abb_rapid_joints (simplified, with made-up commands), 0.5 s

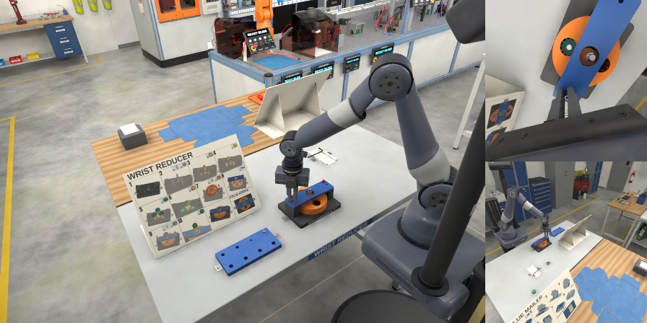R joints -39 35 93 -1 52 85, 394 268 84, 0 -1 -100, -72 -70 1, 9. Torso joints 526. Base. Camera -298 797 834, 74 -37 -56, -49 -87 -8
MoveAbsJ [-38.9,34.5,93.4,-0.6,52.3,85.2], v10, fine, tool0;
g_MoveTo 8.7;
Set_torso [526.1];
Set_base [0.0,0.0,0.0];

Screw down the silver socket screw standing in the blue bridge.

MoveAbsJ [-38.9,34.7,93.2,-0.2,52.2,67.1], v10, fine, tool0;
g_MoveTo 23.7;
Set_base [0.0,0.1,0.0];
